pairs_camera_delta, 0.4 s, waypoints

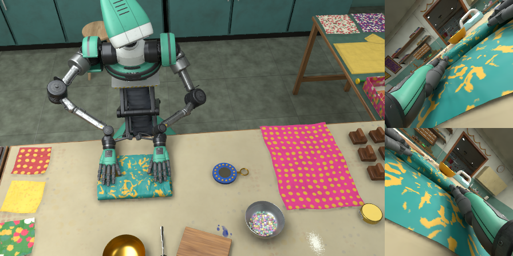R -378 238 1711, 3 94 35, 9 34 -94, 30, tips 53 105 75, 27 144 96, 4 155 100, -17 145 97, -40 123 85. L -164 228 1725, 4 94 35, -9 -34 94, 30, tips 55 -104 74, 27 -143 97, 5 -155 100, -17 -145 98, -40 -122 85. Base. Camera 2270, 1 -66 -75

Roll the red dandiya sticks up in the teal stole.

R: position x=-2 y=-17 z=+17 rotation rx=+0.4 ry=+0.0 rz=+0.0 thumb thumb_x=+2 thumb_y=-1 thumb_z=+0 index index_x=+0 index_y=+0 index_z=-1 middle middle_x=+0 middle_y=-1 middle_z=+2 ring ring_x=+0 ring_y=+0 ring_z=+0 little little_x=+0 little_y=+0 little_z=+0 | L: position x=-2 y=-17 z=+16 rotation rx=+0.5 ry=+0.0 rz=+0.0 grip=-2 thumb thumb_x=+0 thumb_y=+0 thumb_z=+0 index index_x=+0 index_y=+1 index_z=+1 middle middle_x=+0 middle_y=+4 middle_z=+4 ring ring_x=+0 ring_y=+1 ring_z=+0 little little_x=+0 little_y=+0 little_z=+0 | base forward=+0 left=+0 turn_left=+0.0
